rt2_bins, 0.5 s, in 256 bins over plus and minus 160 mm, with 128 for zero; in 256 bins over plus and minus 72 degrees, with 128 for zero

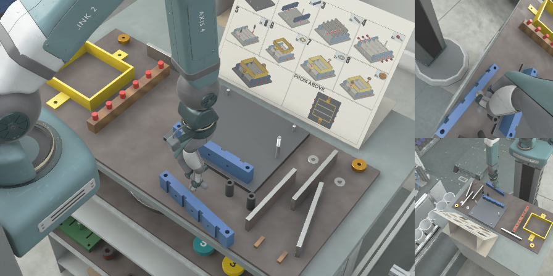R 345 -137 90, -10 -59 -80, 13 79 -60, 0, tips 34 63 112, 20 37 111, 6 40 64. Base. Camera -243 -621 1079, 52 42 -74, 63 -78 0

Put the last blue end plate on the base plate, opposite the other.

0 131 129 123 128 128 118 255 129 130 127 128 128 128 128 128 128 128 128 128
